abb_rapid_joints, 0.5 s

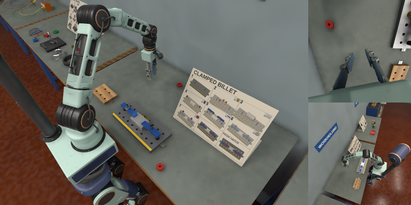R joints -26 38 -12 89 10 54 -96, 549 166 123, -1 1 -100, -96 -27 1, 44. Torso joints 407. Base. Camera -43 -572 869, 43 54 -73, 73 -68 -7
MoveAbsJ [-25.9,38.2,-12.2,89.2,10.2,54.2,-95.6], vmax, fine, tool0;
g_MoveTo 43.5;
Set_torso [406.9];
Set_base [0.0,0.0,0.0];

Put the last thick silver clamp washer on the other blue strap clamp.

MoveAbsJ [-14.2,53.8,-8.8,62.4,8.1,64.2,-109.2], vmax, fine, tool0;
